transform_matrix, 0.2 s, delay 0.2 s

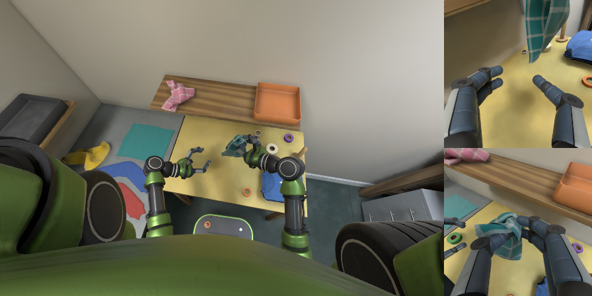R 457 -39 342, 81 38 -44, 49 -86 16, 0, tips 0 -4 142, 12 6 145, -12 5 144. L 417 138 213, 73 -59 -34, -68 -65 -33, 49, tips 0 34 145, 12 -33 146, -12 -33 146. Base. Camera 94 8 957, 45 6 -89, 13 -99 0
right matrix: 0.320 0.488 0.812 0.457 0.349 -0.858 0.378 -0.039 0.881 0.162 -0.445 0.342; gripper: 0.000; thumb: 0.000 -0.004 0.142; index: 0.012 0.006 0.145; middle: -0.012 0.005 0.144
left matrix: 0.026 -0.680 0.733 0.417 -0.476 -0.653 -0.589 0.138 0.879 -0.334 -0.341 0.213; gripper: 0.049; thumb: 0.000 0.034 0.145; index: 0.012 -0.033 0.146; middle: -0.012 -0.033 0.146
base: 0.000 0.000 0.000

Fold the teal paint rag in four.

right matrix: 0.336 0.491 0.804 0.456 0.351 -0.857 0.377 -0.040 0.874 0.155 -0.461 0.349; thumb: 0.000 0.010 0.134; index: 0.012 -0.007 0.138; middle: -0.012 -0.007 0.138
left matrix: 0.156 -0.615 0.773 0.409 -0.254 -0.781 -0.570 0.141 0.955 -0.107 -0.278 0.190; thumb: 0.000 0.034 0.146; index: 0.012 -0.033 0.147
base: 0.000 0.000 0.001
